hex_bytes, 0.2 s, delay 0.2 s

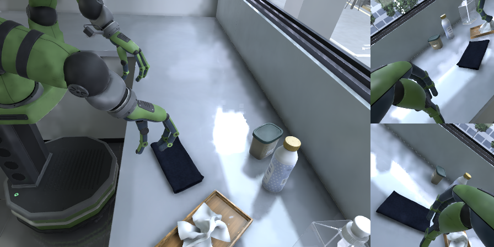R -65 430 418, 0 100 0, 94 0 35, 40, tips 15 14 146, 23 68 144, 6 68 144. L -176 429 768, 5 100 -5, -98 6 20, 41, tips 15 -13 146, 23 -69 144, 6 -69 144. Camera 587, 4 64 77, 100 -6 0

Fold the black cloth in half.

done
